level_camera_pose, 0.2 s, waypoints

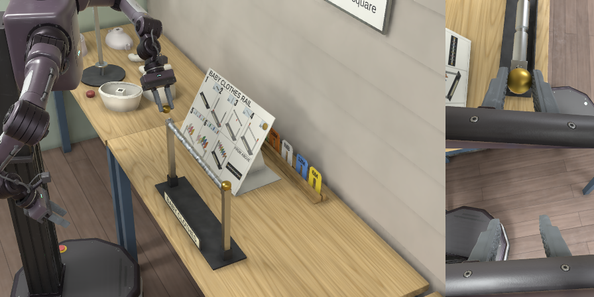R -474 1253 1468, 60 77 24, 36 0 -93, 46. L -189 1108 1875, 29 77 -57, -89 -1 -46, 28. Base. Camera 1430, 0 56 83, 100 0 0
R381813617560577524536500407046 L453777719529577443411499454028 B500500500

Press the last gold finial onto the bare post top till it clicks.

L454777716529577443411500454000
